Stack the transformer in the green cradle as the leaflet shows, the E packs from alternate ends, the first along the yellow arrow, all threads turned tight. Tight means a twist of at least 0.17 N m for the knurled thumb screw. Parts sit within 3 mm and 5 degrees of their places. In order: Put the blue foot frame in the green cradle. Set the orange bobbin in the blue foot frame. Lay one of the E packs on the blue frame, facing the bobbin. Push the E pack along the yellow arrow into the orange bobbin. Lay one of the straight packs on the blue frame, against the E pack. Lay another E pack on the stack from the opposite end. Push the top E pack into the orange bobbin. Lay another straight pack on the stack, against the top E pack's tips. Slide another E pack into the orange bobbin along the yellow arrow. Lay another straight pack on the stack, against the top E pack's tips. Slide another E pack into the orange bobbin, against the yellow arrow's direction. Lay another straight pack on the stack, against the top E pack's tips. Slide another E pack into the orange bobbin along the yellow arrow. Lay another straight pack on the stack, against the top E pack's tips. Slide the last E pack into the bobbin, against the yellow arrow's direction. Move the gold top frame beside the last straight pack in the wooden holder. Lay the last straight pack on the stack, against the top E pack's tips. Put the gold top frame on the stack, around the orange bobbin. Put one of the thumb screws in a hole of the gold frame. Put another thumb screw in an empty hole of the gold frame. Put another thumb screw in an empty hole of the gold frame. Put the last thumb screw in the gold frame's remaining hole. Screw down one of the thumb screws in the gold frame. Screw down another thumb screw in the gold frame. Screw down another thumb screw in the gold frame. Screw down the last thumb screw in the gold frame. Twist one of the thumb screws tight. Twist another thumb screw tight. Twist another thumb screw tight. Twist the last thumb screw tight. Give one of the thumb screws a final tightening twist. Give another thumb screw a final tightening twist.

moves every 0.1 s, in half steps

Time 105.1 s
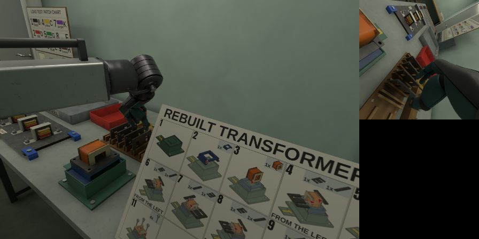C525 R472573391524593529419503558040t515517622i523574623m506569623r492531579l482532570e464525347

R510522508499484510500t500507500i500493500m500496500
R504506502499494503500t500508500i500493500
Rt500504500i500494500
Rt500505500
R500502500t500502499i500497499m500499499
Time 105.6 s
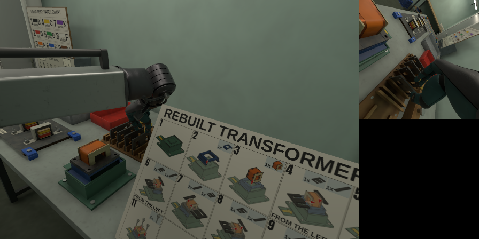C525 R473576392518594530414500552025t515526622i523566623m506566623r492531579l482532570e470528350

R500508500t500507498i500496499m500496499r500500498l501500499
R500516500500502500500t500503500i501500500m501500500r500500499l500500501
R501526502t500503499i500499500m500499500l500501500
R499534503t500506498i500498499m500498499r500499497l500500498
R498528501t499500500i500501500m500501500r499500500l500500501
